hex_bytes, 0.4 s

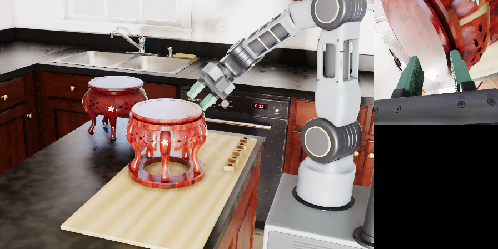R 42 378 1286, -69 68 -25, 64 73 23, 42. Base. Camera 1519, 1 33 94, 100 -2 0

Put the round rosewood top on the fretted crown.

7FE8307C88008008008C6800800800
